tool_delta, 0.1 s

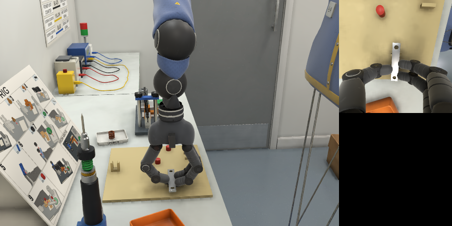R 3 498 761, 1 100 0, 100 -1 4, 10, tips 0 -18 159, 15 15 160, -15 15 160. Camera 520, 0 38 93, 100 1 0

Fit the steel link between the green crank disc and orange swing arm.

R500500498500500500490t500507497i500494497m500495498
